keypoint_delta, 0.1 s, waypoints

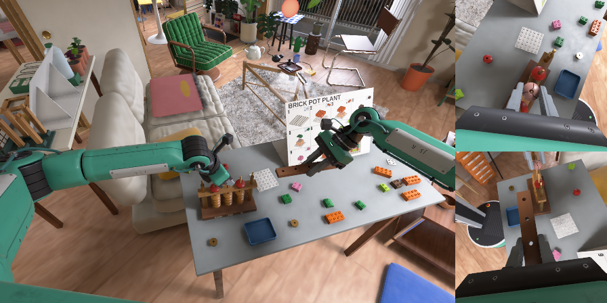R 254 555 439, -57 81 -11, -19 0 98, 27. L -1 609 438, 40 88 24, 52 0 -85, 30. Base. Head 7 47. Camera 1550, 0 74 68, 100 0 0

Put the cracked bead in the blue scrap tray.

R500500501495500525505500471 L500461498487499528518498477 B500500500 E499500
